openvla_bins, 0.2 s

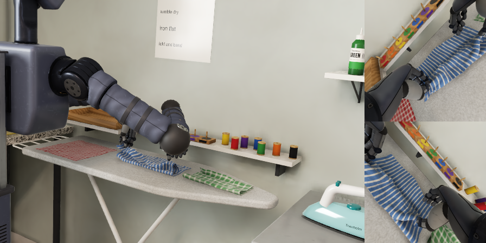R -41 136 1721, -9 99 13, 30 -10 95, 46, tips 15 16 124, 21 77 125, 4 77 125, -12 78 122, -28 80 110. L -236 98 1797, -20 98 4, -65 -10 -75, 0, tips 19 -47 122, 23 -59 126, 4 -48 121, -13 -50 122, -28 -52 109. Base. Camera 1403, 7 -98 -19

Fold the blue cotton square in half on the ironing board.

130 126 130 128 128 128 143 128 126 128 128 130 128 128 129 128 128 130 128 127 130 128 128 128 128 128 128 128 0 128 128 128 128 128 128 128 128 128 128 128 128 128 128 128 128 128 128
